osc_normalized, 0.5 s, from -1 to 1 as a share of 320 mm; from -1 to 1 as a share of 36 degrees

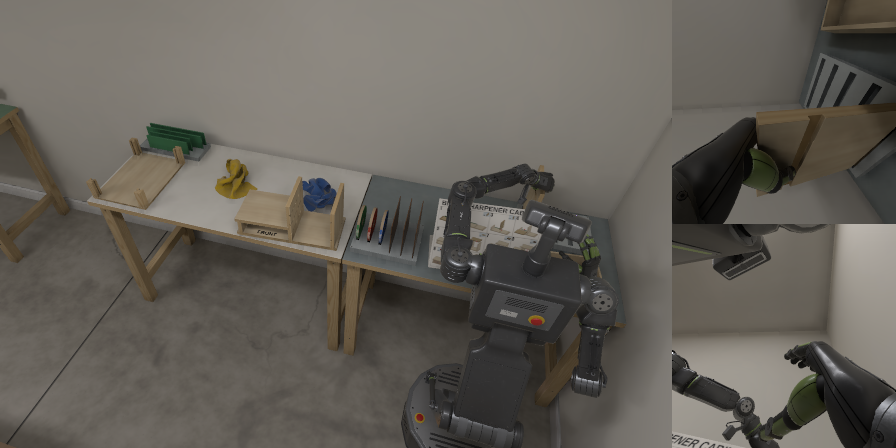R 295 -173 294, 69 68 24, -18 -17 97, 96, tips 15 -12 123, 21 105 124, 4 106 125, -13 106 122, -28 102 104. L 678 -88 233, 71 0 -71, 0 100 0, 12, tips 14 -33 124, 23 -60 125, 7 -60 125, -10 -42 56, -22 -41 51. Base. Camera -1008 340 1528, 67 19 -71, 28 -96 1

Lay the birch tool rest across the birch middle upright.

[0.000, 0.000, 0.000, 0.000, 0.000, 0.000, -1.00, 0.000, 0.000, 0.000, 0.000, 0.000, 0.000, 0.000, 0.000, 0.000, 0.000, 0.000, 0.000, 0.000, 0.000, 0.000, -0.005, 0.003, 0.138, 0.000, 0.000, 0.000, 0.99, 0.000, 0.000, 0.000, 0.000, 0.000, 0.000, 0.000, 0.000, 0.000, 0.000, 0.000, 0.000, 0.000, 0.000, 0.000, 0.000, 0.000, 0.000]
